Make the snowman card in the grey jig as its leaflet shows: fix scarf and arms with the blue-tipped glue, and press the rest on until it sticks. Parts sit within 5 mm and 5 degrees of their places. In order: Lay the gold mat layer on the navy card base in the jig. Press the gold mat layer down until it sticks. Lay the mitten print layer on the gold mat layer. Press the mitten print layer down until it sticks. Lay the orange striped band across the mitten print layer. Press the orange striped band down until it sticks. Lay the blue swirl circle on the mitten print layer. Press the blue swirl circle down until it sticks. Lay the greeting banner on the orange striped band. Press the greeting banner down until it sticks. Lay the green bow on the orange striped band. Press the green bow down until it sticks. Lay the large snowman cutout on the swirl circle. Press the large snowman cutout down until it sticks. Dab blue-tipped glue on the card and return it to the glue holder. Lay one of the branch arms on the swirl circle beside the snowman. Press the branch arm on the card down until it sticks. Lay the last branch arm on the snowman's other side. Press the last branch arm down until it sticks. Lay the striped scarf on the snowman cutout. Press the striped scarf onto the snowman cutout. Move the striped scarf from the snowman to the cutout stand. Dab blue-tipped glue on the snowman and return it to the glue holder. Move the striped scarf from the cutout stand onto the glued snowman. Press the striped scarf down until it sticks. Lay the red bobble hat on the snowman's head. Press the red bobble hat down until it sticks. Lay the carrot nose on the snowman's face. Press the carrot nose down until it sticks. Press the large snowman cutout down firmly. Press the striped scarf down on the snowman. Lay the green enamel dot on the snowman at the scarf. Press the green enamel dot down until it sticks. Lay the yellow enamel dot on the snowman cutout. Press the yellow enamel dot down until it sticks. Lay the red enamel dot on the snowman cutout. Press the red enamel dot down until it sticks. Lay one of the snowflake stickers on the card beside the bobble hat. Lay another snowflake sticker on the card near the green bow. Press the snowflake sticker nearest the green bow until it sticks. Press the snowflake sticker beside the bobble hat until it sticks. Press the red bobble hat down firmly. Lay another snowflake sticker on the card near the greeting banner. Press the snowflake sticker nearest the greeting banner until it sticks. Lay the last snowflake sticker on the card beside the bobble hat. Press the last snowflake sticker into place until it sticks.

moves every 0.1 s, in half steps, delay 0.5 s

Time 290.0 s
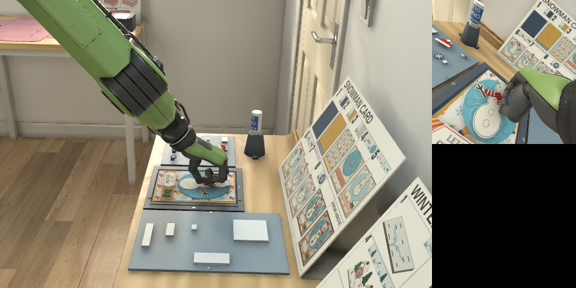C527 R501653507504600501599496512000t517540607i519554609m507544574r490540566e469565441

hold
hold
hold
hold
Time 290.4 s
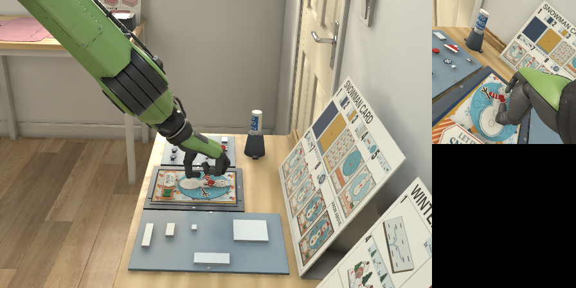C527 R499650510504600501599496513017t517524606i517570608m507544574r490540566e469565442

hold
R500504520501498502500t500501500i500499500
R500508539501496502500t500505499i501495499m500500499r500500499
R501510550499494503500t500503500i500497500m499500500r500499500
R500508548499494503500t500505499i501495499m500500499r500500499
R500508539499494503500t501510497i502490496m500500497r500500497
R500510524501492502500t500499500i500498500m500500501r500501500
R502510510501492502500t500504499i500495499m500500499r500500499
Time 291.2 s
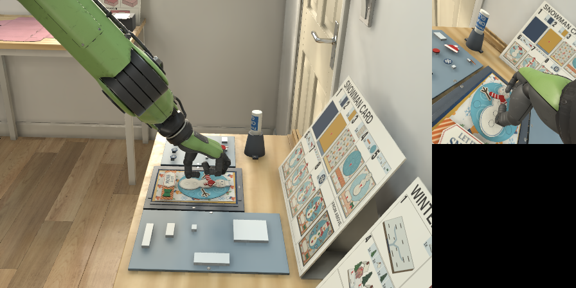C527 R500651511504600501599496514018t517524606i517571608m507544574r490540566e469566443

R501508502501492502500t500495502i499506503m500500502r500500502
R500508500500494500500
R502506499500494500500m500500502
R500504500
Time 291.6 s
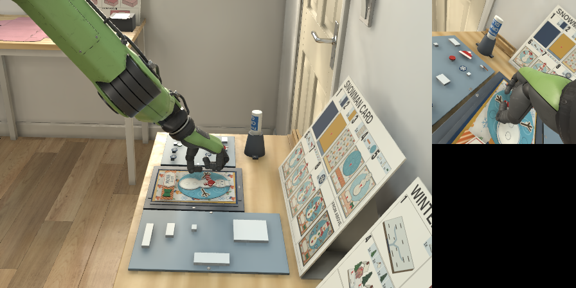C527 R499653521502600501598498518008t517530605i518564606m506544573r490540565e465570450

R500502500500496500500
R499502498
hold
R500500500
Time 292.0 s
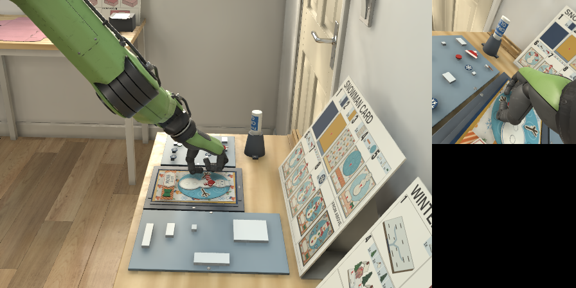C527 R500655522501600501597499523010t518529606i518565608m506543573r490540565e464570451

hold
Rt500504500i500496500
Rt500505500i500495500
Ri501495500
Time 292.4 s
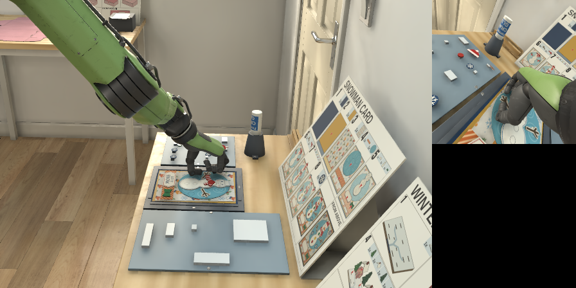C527 R500656522501600501597499526012t518528606i518567608m506543574r490540566e464570451

hold
Ri500498500
Rt500497500i500498499m500500499
Rm500500498r500500499
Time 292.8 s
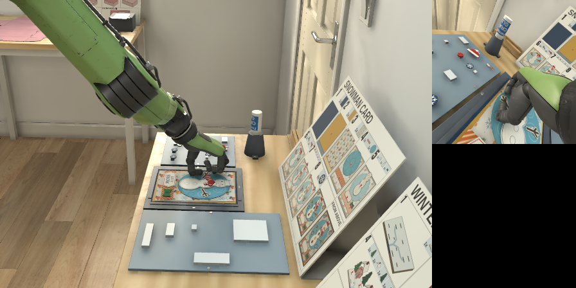C527 R500656522501600501597499526010t518530606i518565608m506543574r490540566e464570451

Ri500499499r500500498
Rm500500498
R499498503500498500500
R500498504r500500499
R500498504500498500500t500501500i500498500
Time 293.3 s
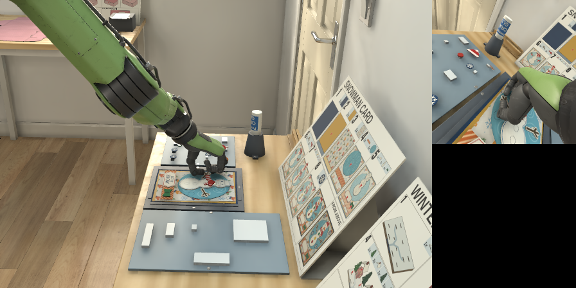C527 R500656522501600501597499526005t518532606i518562608m506543574r490540566e464570451

hold
R500500500i500499500
Rt500501500m500500503r500500503
Rm500500502r500500502
Rm500500502r500500502
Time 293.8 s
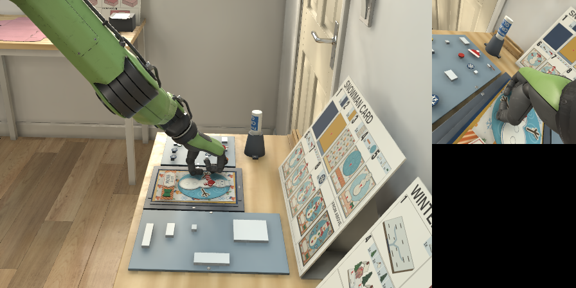C527 R500656523501600501596499527007t518530606i518561608m506543572r490540564e464570451

Rt500502500i500501500
hold
Rt500503500i500498500
Rt500501499i500498499
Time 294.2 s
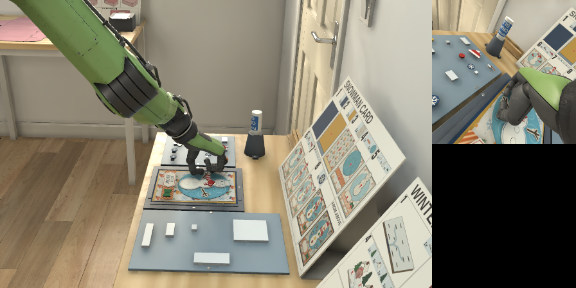C527 R500656523501600501596499527005t518531606i518560608m506543573r490540565e464570452

Rm500500499r500500499
Rm500500498r500500498
Ri500499500
Rt500501500
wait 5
R499500503
R498500505
R498500505
hold
R499500503502498499500
hold
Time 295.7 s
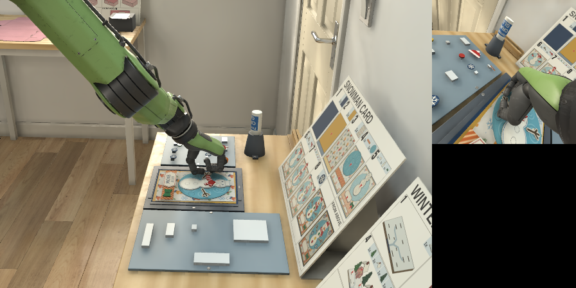C527 R500656523501600501596499527003t518533606i518559608m507543572r490540564e464570452

R500500500500500500500
hold
hold
hold
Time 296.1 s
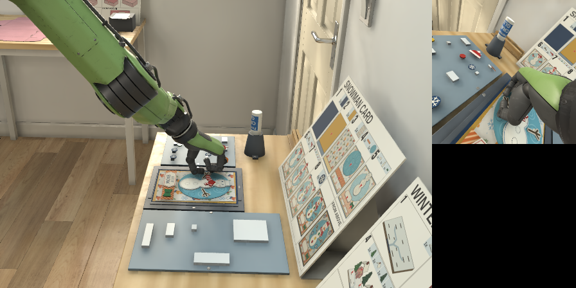C527 R500656523501600501596499527003t517533606i518559608m507543572r490540564e464571452

Rt500499500i500499500
Rt500498500i500502500
Rt500497500i500503500
Rt500496501i499506500
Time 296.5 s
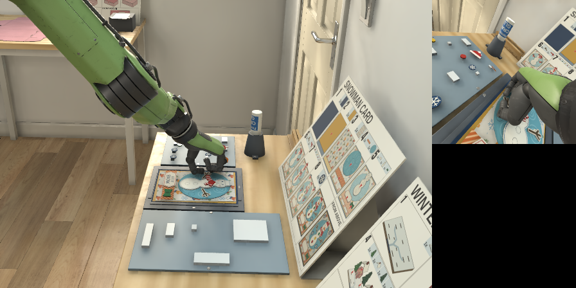C527 R500656524500600501596499528003t517533606i518560608m507543572r490540564e464571452

Rt500497500m500500501r500500501
R500498500m500500502r500500502
hold
R500496500
R499490498500504500500
R500482496501508497500
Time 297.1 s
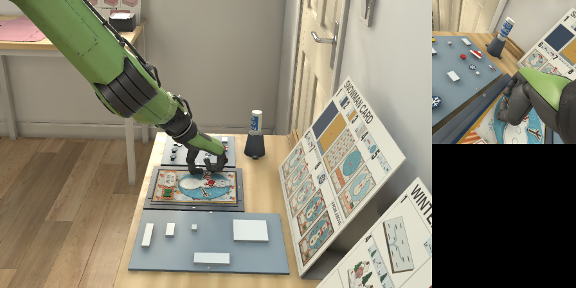C527 R500656524500600501596499528009t517529607i518564608m506543572r490540564e464571452

R500474491501510497500
R499476492501508497500
R498488495499504498500
hold
hold
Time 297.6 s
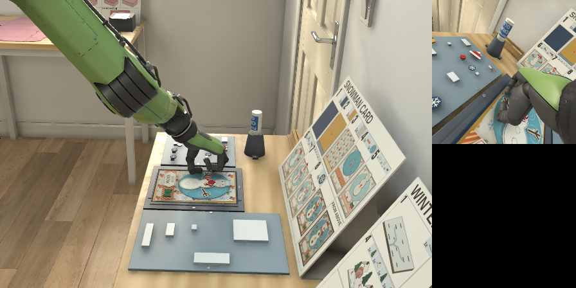C527 R499655523501600501596499527011t517528606i517566608m507543574r490540566e464570452

hold
R504496480501496497500t499494501i499505500
R510494458501492497500
R520494436501486497500t500496500
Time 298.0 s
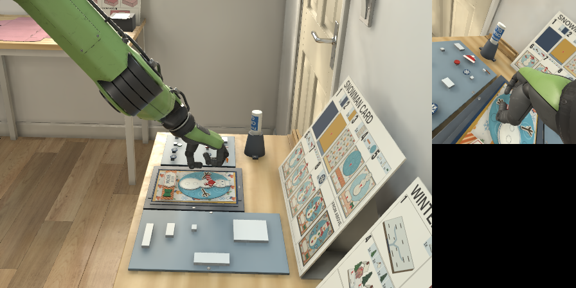C527 R500651522503600502598497522011t517528606i517566608m507543574r490540566e466569450

R521498429502484499500
R519502435500486500500
R513506450499488503500
R507506473
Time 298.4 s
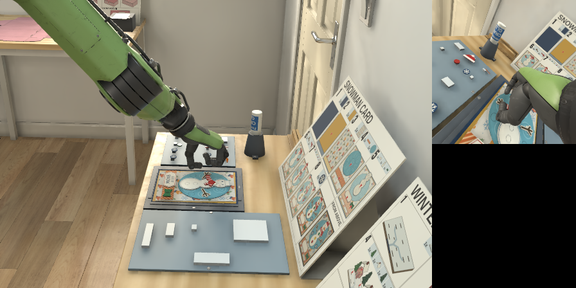C527 R500651521503600501597497522013t517527606i517567608m507543574r490540566e467568449

hold
hold
hold
B496500505
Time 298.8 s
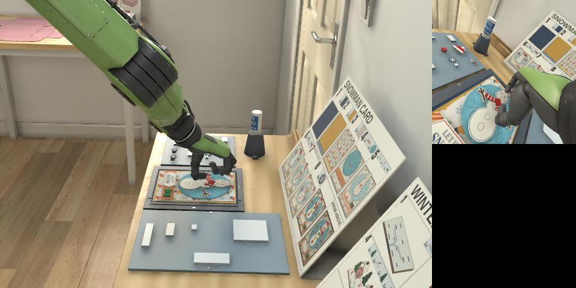C527 R504650508504600503595495532019t517523607i517571608m506543574r490540566e474560438

B487500518
B476499532
R498498496 B472499537
B479499528
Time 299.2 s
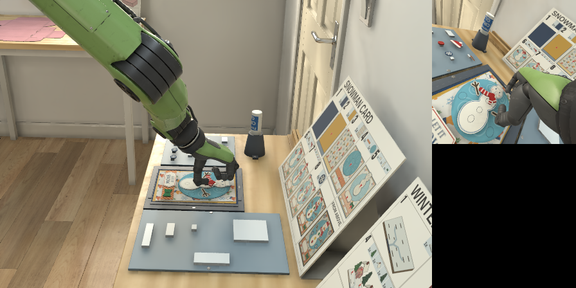C527 R505651504504600502594496535019t517523607i517571608m506543574r490540566e475558436

hold
hold
hold
hold
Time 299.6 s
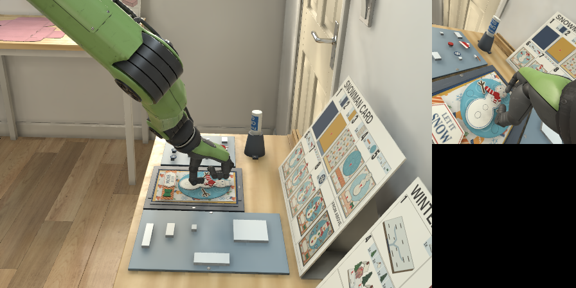C527 R501651506503600502591496540019t517523607i517571608m506543574r490540566e476558436

hold
hold
hold
hold
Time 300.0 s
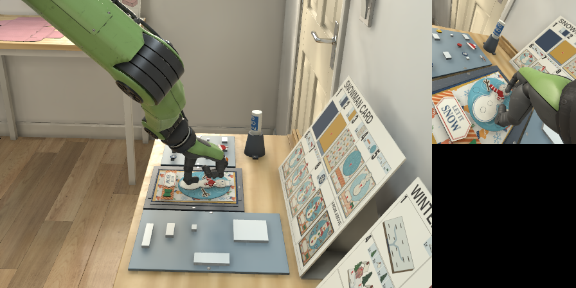C527 R499651507503600503590496543019t517523607i517571608m506543574r490540566e476558436

hold
hold
hold
hold
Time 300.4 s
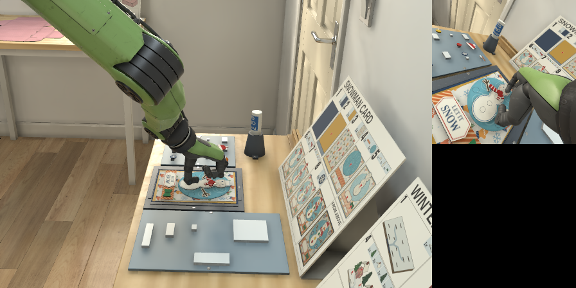C527 R499651506503600503590496543019t517523607i517571608m506543574r490540566e476558436

hold
R508506510
R516512516500498500500
R515516514
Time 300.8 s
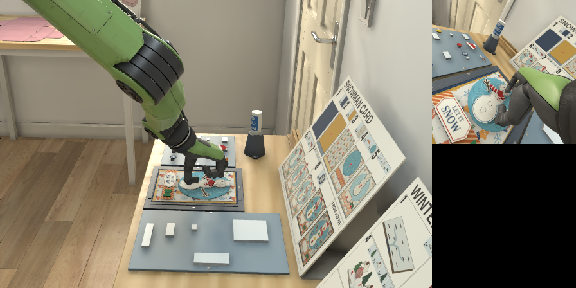C527 R499651506503600503590496543019t517523607i517571608m506543574r490540566e476558436

R510516509497500499500
R504514505
R501508502
R500504500500500500500
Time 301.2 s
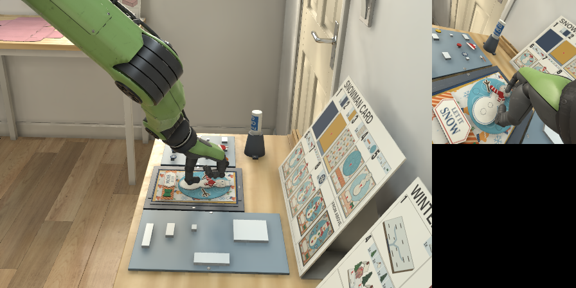C527 R500652508503600503590496543019t517523607i517571608m506543574r490540566e476558436

hold
R500500500
hold
Rt500504501i501495500
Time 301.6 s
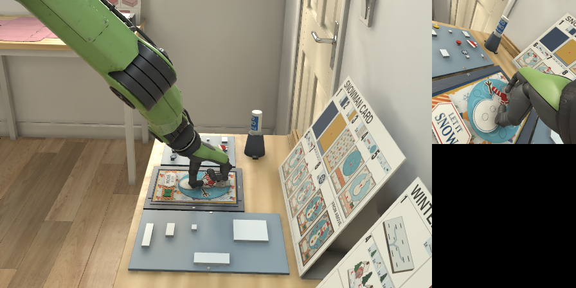C527 R502655509504600502590496544019t517523606i517571608m506543574r490540566e473562439

hold
Ri501495500
Rt500503500i500495500
Ri500495500
Rt500499499i500498499
R502500499t501502499i501496498m500500499r500500498
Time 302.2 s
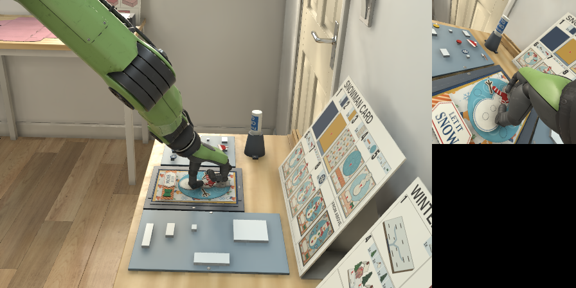C527 R501655509503600502590496544018t517524606i517570608m506543574r490540566e472562439

Rt501504498i501495497m500500497r500500497
R500498500
Rt500505498i501494497m500500497r500500497
Rm500500497r500500497
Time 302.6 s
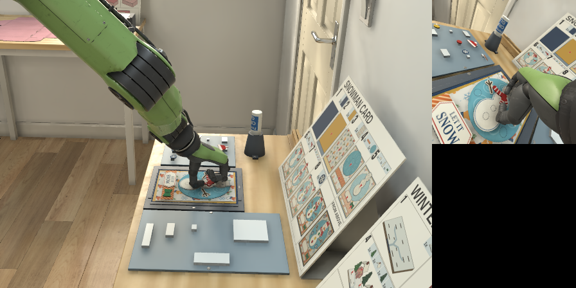C527 R501655509503600502590496544013t517526607i517565609m507543574r490540566e472562439

Rm500500497
Rm500500497r500501497
hold
R500494500t499503498i501494498m500500497r500501497
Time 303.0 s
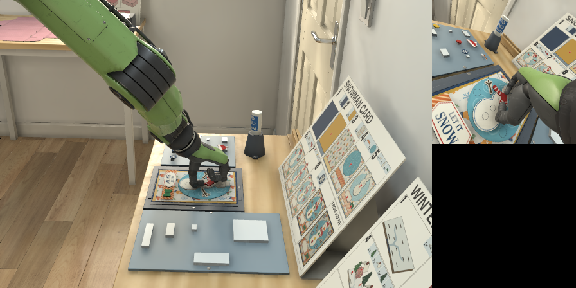C527 R501655509503600502590496544012t518527607i517565608m507543571r490540563e473562439

R500488500502500499500i501495498r500501498
R502480499504500499500m500501498r500501499
R501478497504498501500t499502498m500501500r500501501
R500484500m500501501r500500502
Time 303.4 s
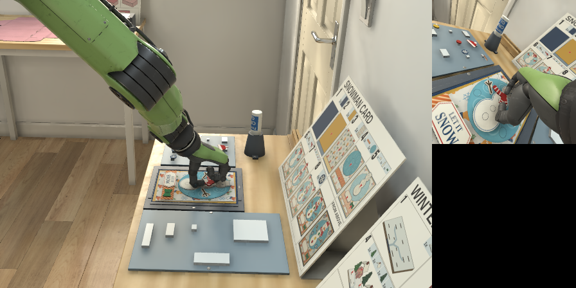C527 R501655509504600502590496544012t518527607i517565608m507543567r490541559e473562439

Rm500500502
Rt498501499
Ri501495498
R499500498500502500500m500500501r500499501
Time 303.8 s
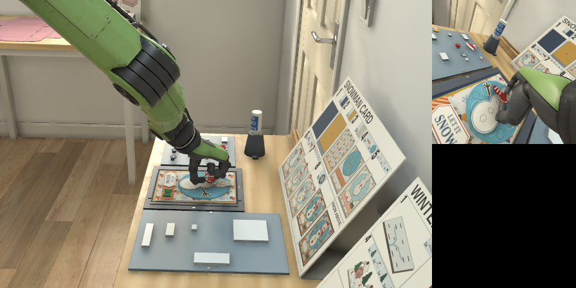C527 R502652509504600503590495544012t518527607i517565608m507544565r490542557e474560438

R500498494502508499500
R503496490503512501500m500500501
R504496488504514501500
R504496488504514501500
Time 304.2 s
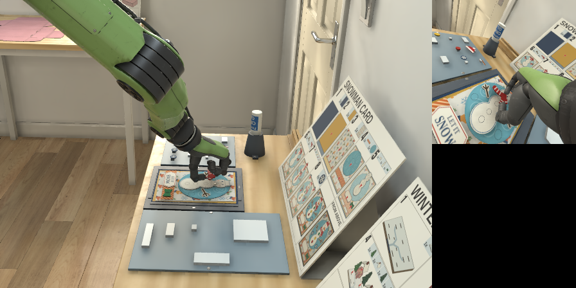C527 R502651509504600504589495545013t517527607i518565608m507544566r490542559e476558437

R502496493502510499500
R499498498
hold
hold
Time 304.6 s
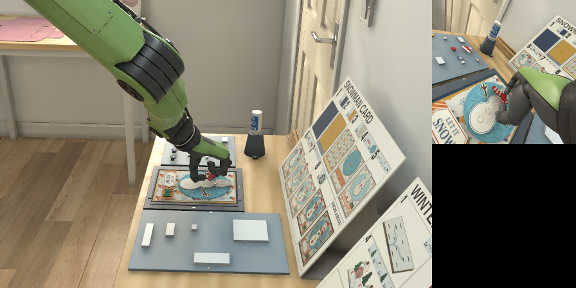C527 R502650508504600506592494539013t517526607i518565608m507544567r490541560e476558437

B500500499
B500500491
B500500477
R501500497 B500500460
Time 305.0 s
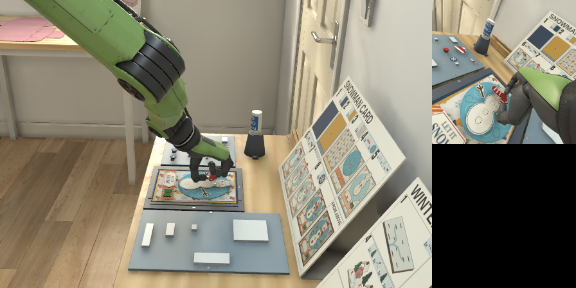C527 R503650507504600507594494534013t517526607i518565608m507544568r490541560e476557437

B500500446
R502500495 B500500435
B500500428
B500500426
R500498500 B499500429
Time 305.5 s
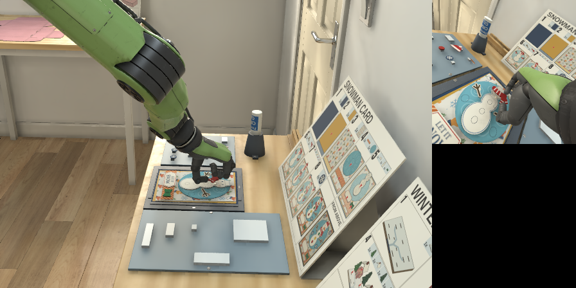C527 R505650504505600506595494531013t517526607i518565608m507544568r490541560e477557434

B499500436
B499500445
B500500459
R498500504 B499500475
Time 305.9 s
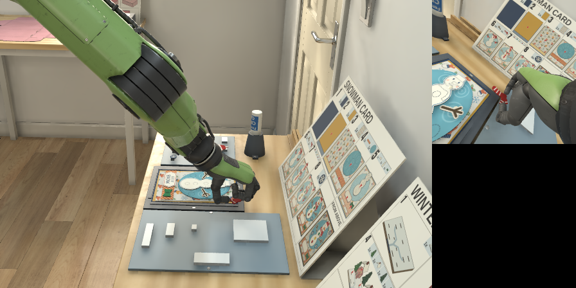C527 R518650479505600505599494514013t517526607i518565608m507544568r490541560e478557416

hold
R500500506
hold
hold
